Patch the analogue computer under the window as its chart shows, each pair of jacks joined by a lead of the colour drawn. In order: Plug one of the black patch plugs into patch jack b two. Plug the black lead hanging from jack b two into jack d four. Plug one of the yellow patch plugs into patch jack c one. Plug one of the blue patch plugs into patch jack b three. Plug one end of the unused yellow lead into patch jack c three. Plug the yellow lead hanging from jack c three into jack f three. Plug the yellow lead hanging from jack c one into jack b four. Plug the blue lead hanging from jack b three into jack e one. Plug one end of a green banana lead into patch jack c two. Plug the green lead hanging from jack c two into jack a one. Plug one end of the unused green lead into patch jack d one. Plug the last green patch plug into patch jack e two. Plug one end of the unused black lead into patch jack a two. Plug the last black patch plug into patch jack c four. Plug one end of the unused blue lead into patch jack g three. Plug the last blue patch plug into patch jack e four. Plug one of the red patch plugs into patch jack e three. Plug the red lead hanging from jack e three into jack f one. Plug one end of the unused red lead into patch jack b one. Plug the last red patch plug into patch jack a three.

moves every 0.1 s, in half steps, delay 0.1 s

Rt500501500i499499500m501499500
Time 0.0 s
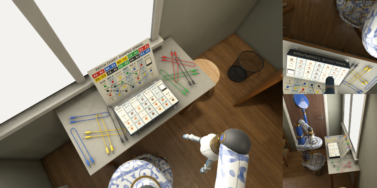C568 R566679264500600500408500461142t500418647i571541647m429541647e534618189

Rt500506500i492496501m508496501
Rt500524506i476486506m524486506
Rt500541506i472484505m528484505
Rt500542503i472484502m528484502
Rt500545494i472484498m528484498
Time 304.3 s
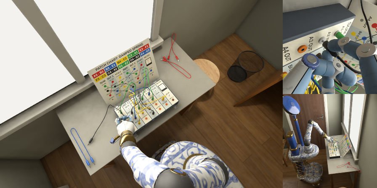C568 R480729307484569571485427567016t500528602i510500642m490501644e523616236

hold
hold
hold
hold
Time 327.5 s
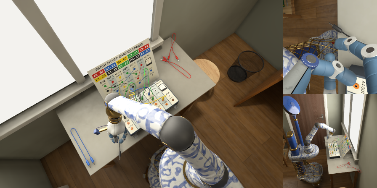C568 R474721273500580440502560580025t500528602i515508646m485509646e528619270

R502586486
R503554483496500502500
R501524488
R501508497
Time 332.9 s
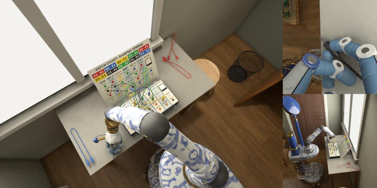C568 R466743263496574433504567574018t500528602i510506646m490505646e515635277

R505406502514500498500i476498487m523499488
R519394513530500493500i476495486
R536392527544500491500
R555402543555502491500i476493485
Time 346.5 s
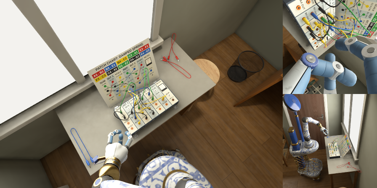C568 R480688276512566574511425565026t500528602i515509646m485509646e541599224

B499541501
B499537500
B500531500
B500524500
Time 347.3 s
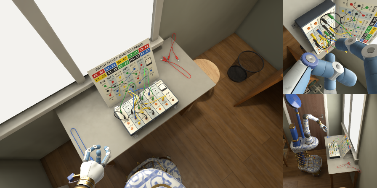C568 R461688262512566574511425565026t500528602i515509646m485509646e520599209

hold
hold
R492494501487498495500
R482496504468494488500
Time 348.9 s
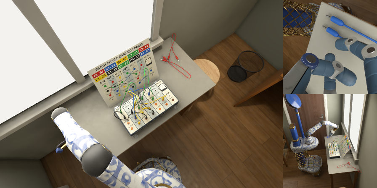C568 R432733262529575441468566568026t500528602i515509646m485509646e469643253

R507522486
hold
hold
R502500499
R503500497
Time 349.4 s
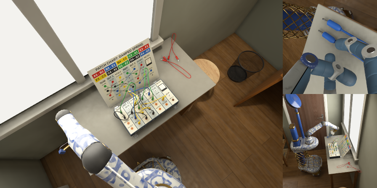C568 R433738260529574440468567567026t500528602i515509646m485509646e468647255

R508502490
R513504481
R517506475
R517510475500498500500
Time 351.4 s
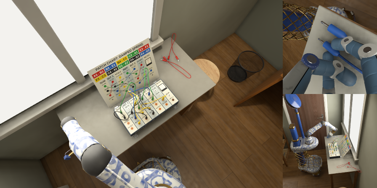C568 R437745254529574440468567567017t500528602i511499643m489499643e467646254

Ri484499491m516499492
Ri483499491m516499492
Ri484498491m516498491
hold
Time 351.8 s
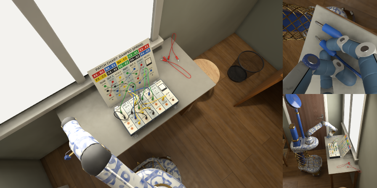C568 R437746254529574440468567567017t500528602i511497642m490497642e467646254

hold
hold
R501506497
R501510497
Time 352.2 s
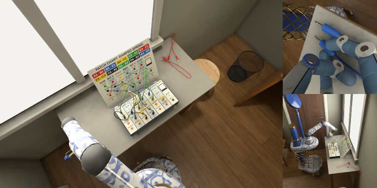C568 R437746254529574440468567567017t500528602i510496641m489496642e467646254

R501510497
hold
hold
Ri485504495m515503494
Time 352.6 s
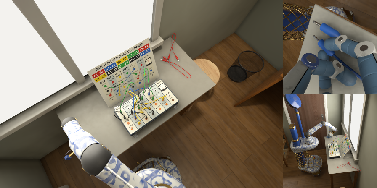C568 R437747254529575440468567567018t500528602i510494640m489494641e467647254

Ri476504488m524503487
hold
hold
Ri477504489
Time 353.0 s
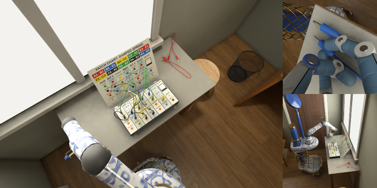C568 R437747254529575440468567567018t500528602i510494640m490495641e467647254

hold
hold
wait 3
R501486497
R502460499
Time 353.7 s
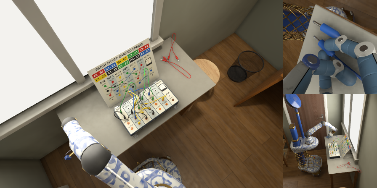C568 R437746254529574440468567567017t500528602i509495641m490496641e467647254

R502428505503500501500
R501404513510500502500
R501390522517502503500
R502386530527502506500
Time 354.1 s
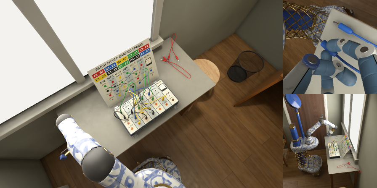C568 R437729256528578444467562571015t500528602i509498642m490499642e472637250

R504388538535502509500
R502390539542504510500
R502388539544504511500
R503390536544504511500
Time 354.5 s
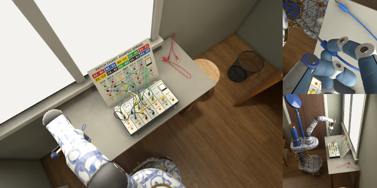C568 R437702266518594471465534587015t500528602i509498642m490499642e486616236

R506390537545504513500
R507390534545504513500
R510388528545504513500
R515388519545504513500
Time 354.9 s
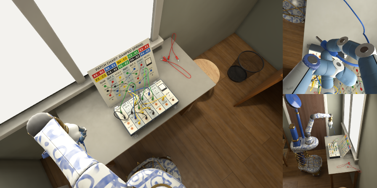C568 R438680273509600500466503594015t500528602i509498642m490499642e495607227

R522386510546504514500
R529388500544504515500
R531390495544504515500
R533390492545504517500
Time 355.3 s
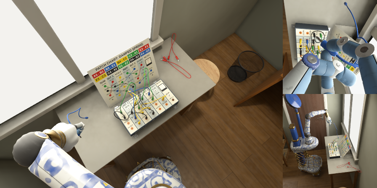C568 R444652276496593537472464589015t500528602i509498642m490499642e517599213

R534390489545504517500
R534392489542504516500
R532398492537504514500
R530404493532504512500
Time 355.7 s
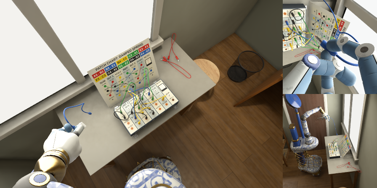C568 R450630275487578561480437575015t500528602i509498642m490499642e531599207

R524426496524502509500
R516452497513502505500
R506476499
R500494500502500499500
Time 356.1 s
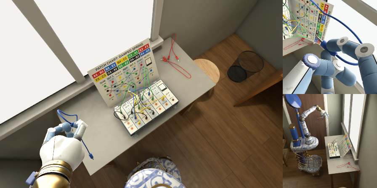C568 R455616274484567572486426566015t500528602i509498642m490499642e538599204

hold
hold
hold
hold
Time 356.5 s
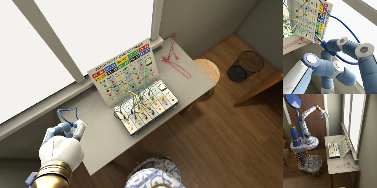C568 R455615274484567573485426565015t500528602i509498642m490499642e538599204

hold
hold
hold
hold
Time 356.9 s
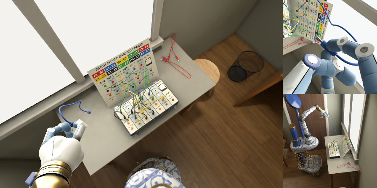C568 R455615274484567573485426565015t500528602i509498642m490499642e538599204

hold
hold
hold
hold
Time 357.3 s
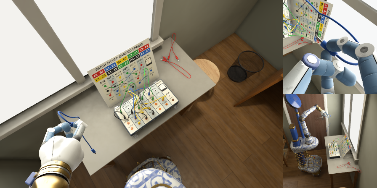C568 R455615274484567573485426565015t500528602i509498642m490499642e538599204

hold
hold
hold
hold
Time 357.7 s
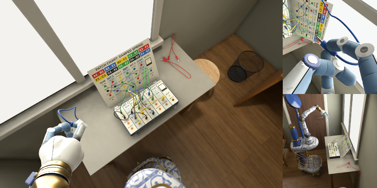C568 R455615274484567573485426565015t500528602i509498642m490499642e538599204

hold
hold
hold
hold
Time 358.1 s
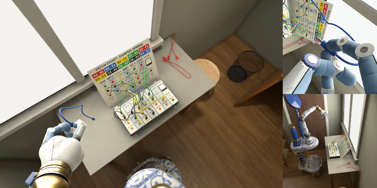C568 R455615274484567573485426565015t500528602i509498642m490499642e538599204

hold
hold
hold
hold
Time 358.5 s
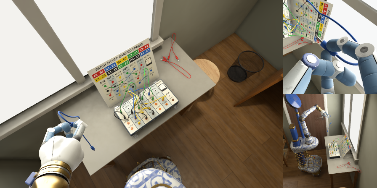C568 R455615274484567573485426565015t500528602i509498642m490499642e538599204

hold
hold
hold
B499498500
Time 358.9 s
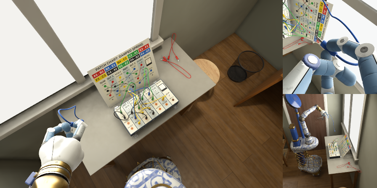C568 R455615274484567573485426565015t500528602i509498642m490499642e538599204

B496492500
B491482500
B486473500
B482468500
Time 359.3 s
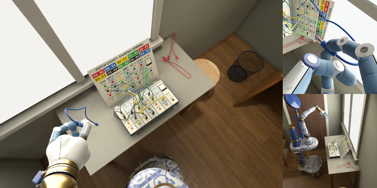C568 R460616275484567573485426565015t500528602i509498642m490499642e542599205

B480465500
B481465500
B482467500
B485472500
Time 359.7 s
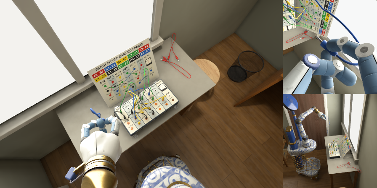C568 R478615277484567573485426565015t500528602i509498642m490499642e559599207

B489480500
B495490500
B499496500
B500494500
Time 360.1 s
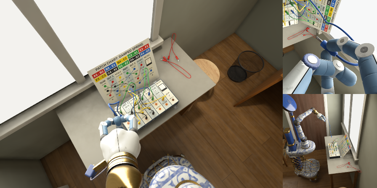C568 R487615278484567573485426565015t500528602i509498642m490499642e570599208

B500488500
B500481500
B500475500
B500469499
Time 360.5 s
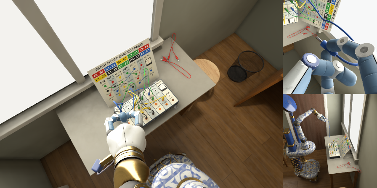C568 R491616281484567573485426565015t500528602i509498642m490499642e574599211

B500464499
B500459500
B500455500
B500451500
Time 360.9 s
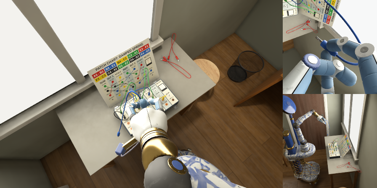C568 R507615293484567573485426565015t500528602i509498642m490499642e591599223

B500447500
B500444500
B500443500
B500441500
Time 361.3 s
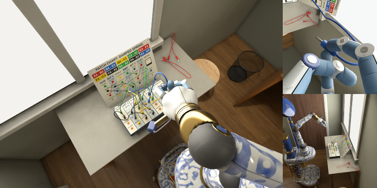C568 R525615305484567573485426565015t500528602i509498642m490499642e605599233

B500441499
B500441499
B500442500
B499443500
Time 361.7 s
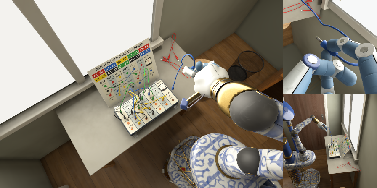C568 R549615322484567573485426565015t500528602i509498642m490499642e632599252

B499445500
B500448500
B500452500
B500455499
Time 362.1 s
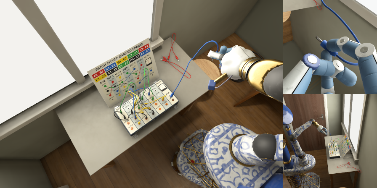C568 R566615334484567573485426565015t500528602i509498642m490499642e647599262

B500459499
B500465500
B500471500
B500476500
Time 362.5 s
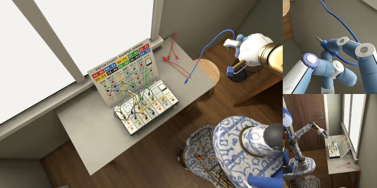C568 R581615344484567573486426565015t500528602i509498642m490499642e664599274

B500481500
B500488500
B500495500
hold
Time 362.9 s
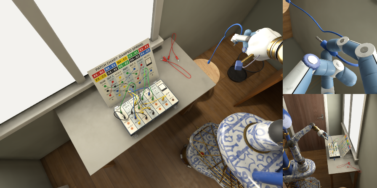C568 R586615348484567573486426565015t500528602i509498642m490499642e669599277

hold
hold
hold
hold
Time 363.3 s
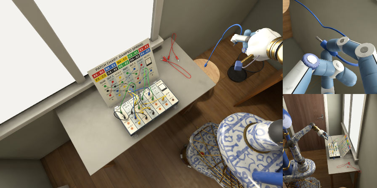C568 R586615348484567573485426565015t500528602i509498642m490499642e669599277

R509514509
R520532520
R533550534
R541566543
